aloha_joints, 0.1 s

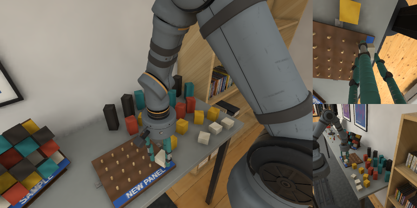R joints -82 78 32 128 -8 24 34, 376 172 73, 0 -1 -100, -56 -83 1, 51. Torso joints 833. Base. Camera 89 398 557, 65 -49 -57, -63 -77 -5
[-1.431, 1.362, 0.560, 2.227, -0.145, 0.418, 0.599, 0.40, 0.833, 0.000, 0.000, 0.000]

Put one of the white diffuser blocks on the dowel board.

[-1.466, 1.236, 0.596, 2.118, -0.144, 0.496, 0.789, 0.25, 0.833, 0.000, 0.000, 0.000]
